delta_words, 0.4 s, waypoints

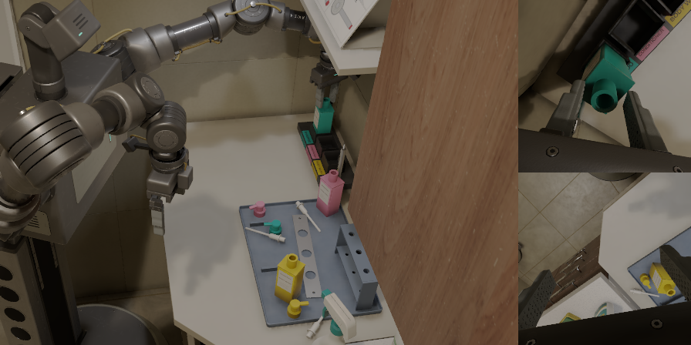R -121 957 940, 0 100 0, 24 0 97, 110. L 272 1162 1622, 1 100 0, -80 1 -60, 42. Base. Camera 1327, 4 67 74, 100 -6 0

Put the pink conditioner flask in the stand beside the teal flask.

R right 0 L up 46 near 52 tipaway 0 B500500500
